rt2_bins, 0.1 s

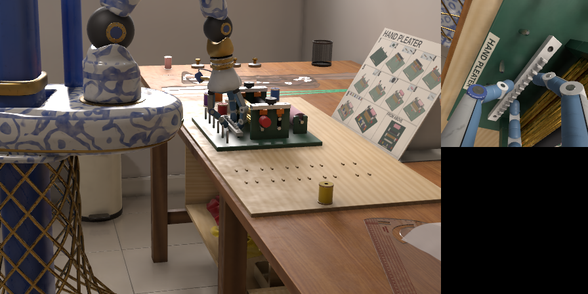R 348 119 842, 13 5 -99, 95 29 14, 39, tips 0 -10 145, 31 22 147, -30 18 147. Base. Camera 296 -1752 1338, 2 96 -29, 100 -1 2

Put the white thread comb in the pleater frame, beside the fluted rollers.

0 128 128 127 128 128 128 211 128 128 128 128 128 128 128 128 128 128 128 128
